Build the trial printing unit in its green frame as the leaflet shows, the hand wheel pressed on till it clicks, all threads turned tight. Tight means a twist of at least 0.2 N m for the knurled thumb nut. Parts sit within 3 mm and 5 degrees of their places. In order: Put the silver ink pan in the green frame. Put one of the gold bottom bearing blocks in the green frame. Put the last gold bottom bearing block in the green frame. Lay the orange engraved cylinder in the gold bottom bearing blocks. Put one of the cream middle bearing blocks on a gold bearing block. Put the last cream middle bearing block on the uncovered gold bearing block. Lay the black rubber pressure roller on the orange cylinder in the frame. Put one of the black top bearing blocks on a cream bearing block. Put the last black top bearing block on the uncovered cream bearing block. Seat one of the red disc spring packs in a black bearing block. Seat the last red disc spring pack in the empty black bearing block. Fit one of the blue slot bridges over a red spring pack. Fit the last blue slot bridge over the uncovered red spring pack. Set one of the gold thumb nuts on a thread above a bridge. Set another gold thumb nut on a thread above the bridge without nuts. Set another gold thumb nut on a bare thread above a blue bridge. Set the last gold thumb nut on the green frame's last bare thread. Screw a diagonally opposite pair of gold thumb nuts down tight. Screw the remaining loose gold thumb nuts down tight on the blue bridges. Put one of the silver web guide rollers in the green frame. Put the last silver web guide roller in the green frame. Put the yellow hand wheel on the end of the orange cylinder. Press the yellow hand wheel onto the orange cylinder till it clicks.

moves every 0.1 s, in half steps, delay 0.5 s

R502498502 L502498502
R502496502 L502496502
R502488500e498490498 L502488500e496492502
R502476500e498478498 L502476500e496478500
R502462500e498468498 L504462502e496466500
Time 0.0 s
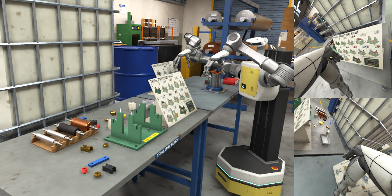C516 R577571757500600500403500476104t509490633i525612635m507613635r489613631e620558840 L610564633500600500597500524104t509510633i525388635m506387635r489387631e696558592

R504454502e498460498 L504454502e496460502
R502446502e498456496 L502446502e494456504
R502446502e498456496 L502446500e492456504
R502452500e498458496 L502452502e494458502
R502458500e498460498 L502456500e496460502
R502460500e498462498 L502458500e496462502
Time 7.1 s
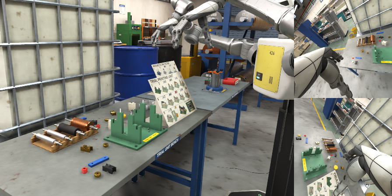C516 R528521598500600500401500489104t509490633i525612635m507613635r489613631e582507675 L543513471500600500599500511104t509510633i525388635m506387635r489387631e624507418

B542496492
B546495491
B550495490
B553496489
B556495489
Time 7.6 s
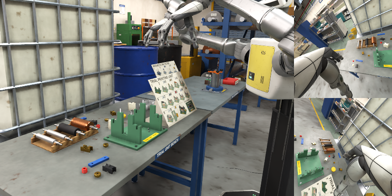C516 R516521601500600500400500491104t509490633i525612635m507613635r489613631e573507676 L529514473500600500600500509104t509510633i525388635m506387635r489387631e611507419

B557495489
B557494489
B556495488
B555495489
B553495489
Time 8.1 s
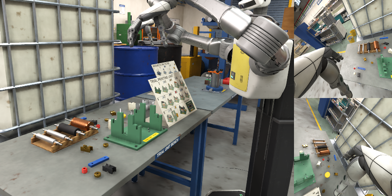C516 R493521607500600500400500494104t509490633i525612635m507613635r489613631e553507679 L502513478500600500600500506104t509510633i525388635m506387635r489387631e583507422

B550495490
B546496491
B541496492
B536497493
B531497494
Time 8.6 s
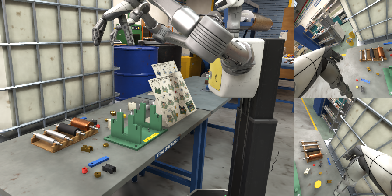C516 R466521614500600500400500498104t509490633i525612635m507613635r489613631e529507684 L469513486500600500600500502104t509510633i525388635m506387635r489387631e548507426

B525498495
B518498496
B511499497
hold
hold
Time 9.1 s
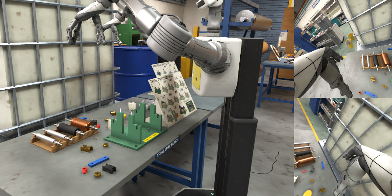C516 R446521620500600500400500501104t509490633i525612635m507613635r489613631e510507689 L445514492500600500600500499104t509510633i525388635m506387635r489387631e521507430

hold
hold
hold
hold
hold
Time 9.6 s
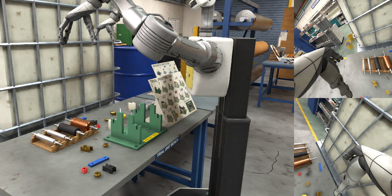C516 R440521623500600500400500502104t509490633i525612635m507613635r489613631e503507691 L438514495500600500600500498104t509510633i525388635m506387635r489387631e511507432

hold
hold
hold
R504498502
R516500509500502500500
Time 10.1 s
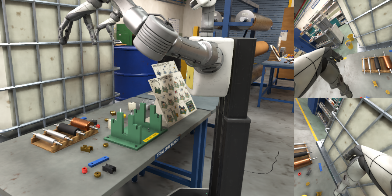C516 R439521623500600500400500502104t509490633i525612635m507613635r489613631e503507691 L438514494500600500600500498104t509510633i525388635m506387635r489387631e511507432

R536500515500506500500
R565502530500510500500
R591502541500514500500
R608504552500516500500e574484554
R616504554500516498500e594468557
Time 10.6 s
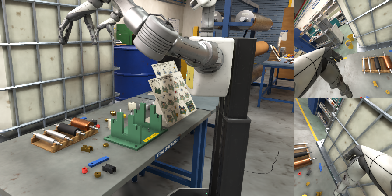C516 R440521623500600500400500503104t509490633i525612635m507613635r489613631e503507691 L438513494500600500600500498104t509510633i525388635m506387635r489387631e511507432

R618504554500518498500
R618504554500518498500
R616504554500518498500
R616506556500518496500
R612504552500518496500
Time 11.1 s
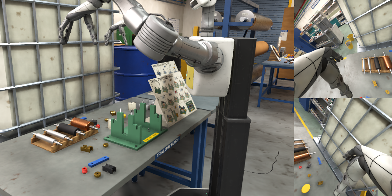C516 R460522632499600500401499513104t509490633i525612635m507613635r489613631e515505701 L438513494500600500600500498104t509510633i525388635m506387635r489387631e511507432

R605504547498516498500
R579502535500512498500
R553500522500508498500
R526498511
hold
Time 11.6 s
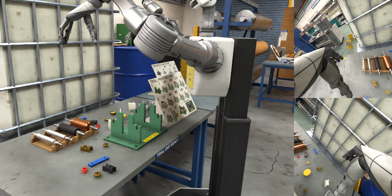C516 R489524645499600500404499529104t509490633i525612635m507613635r489613631e546498713 L438513494500600500600500498104t509510633i525388635m506387635r489387631e511507432

hold
hold
hold
hold
R504498500
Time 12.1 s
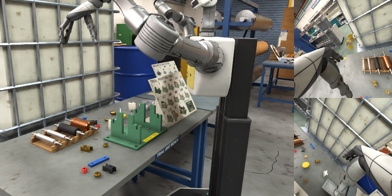C516 R504524652499600500407499536104t509490633i525612635m507613635r489613631e576490713 L438513494500600500600500498104t509510633i525388635m506387635r489387631e511507432

R506498500
hold
hold
hold
R504498498498500500500
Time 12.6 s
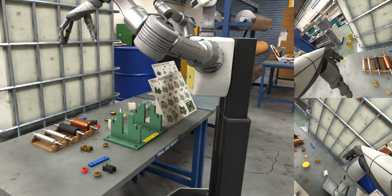C516 R504524652500600500407500536104t509490633i525612635m507613635r489613631e577490713 L438513495500600500600500498104t509510633i525388635m506387635r489387631e511507432

R504500494494502498500
R507504484488504498500
R509508472480504497500
R513510462472508495500
R516510450462512493500
R518508441454516491500
